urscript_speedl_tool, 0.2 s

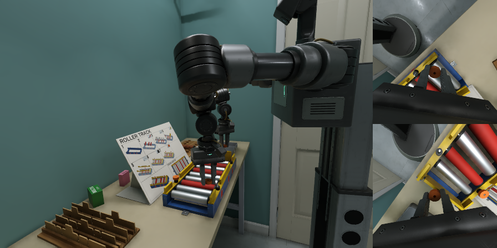R 204 324 1033, 0 100 0, -87 0 -48, 27. L 63 323 620, 0 100 0, -98 0 -18, 26. Base. Camera 452, -1 18 98, 100 5 0

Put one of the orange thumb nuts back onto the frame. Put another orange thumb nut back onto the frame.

speedl(in_tool([0.170, 0.083, 0.001, 0.01, 0.01, -1.88]), a=5) # right
rq_move(206) # right
speedl(in_tool([-0.110, -0.130, 0.000, 0.03, -0.03, -1.58]), a=5) # left
rq_move(206) # left
set_base([0.000, 0.000, 0.00])
